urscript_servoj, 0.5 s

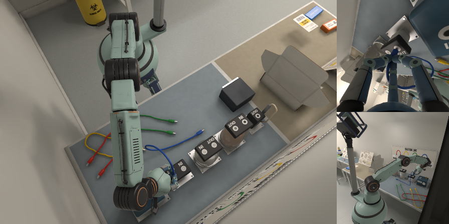R joints 28 53 49 33 89 128, 568 -173 138, -3 55 -83, -96 -25 -14, 2, tips 0 -10 147, 6 4 144, -8 6 148. Torso joints 243. Base. Camera 670 -241 991, -35 22 -91, 56 83 -2
servoj([0.4862, 0.9282, 0.8567, 0.5698, 1.5572, 2.2393])
rq_move(251)
set_thumb([0.000, -0.010, 0.147])
set_index([0.006, 0.004, 0.144])
set_middle([-0.008, 0.006, 0.148])
set_torso([0.243])
set_base([0.000, 0.000, 0.0000])

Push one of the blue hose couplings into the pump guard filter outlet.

servoj([0.4836, 0.9530, 0.8554, 0.5681, 1.5376, 2.2302])
rq_move(255)
set_thumb([0.000, -0.004, 0.144])
set_index([0.004, 0.002, 0.143])
set_middle([0.002, -0.001, 0.142])
